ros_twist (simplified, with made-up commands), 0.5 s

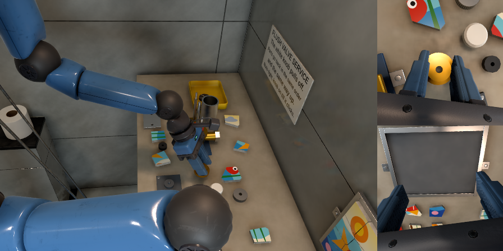R 328 -324 198, 0 0 -100, 0 100 0, 94. L 489 18 48, 41 -29 -87, -57 -82 0, 31. Base. Camera 253 -473 722, 25 68 -69, 96 -29 6

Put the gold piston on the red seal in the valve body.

right_twist: {linear: {x: 0.000, y: 0.000, z: 0.000}, angular: {x: 0.00, y: 0.00, z: 0.00}}
right_gripper: {position: 0.094}
left_twist: {linear: {x: 0.005, y: 0.026, z: 0.216}, angular: {x: 0.01, y: 0.01, z: 0.07}}
left_gripper: {position: 0.020}
cmd_vel: {linear: {x: 0.000, y: 0.000}, angular: {z: 0.000}}
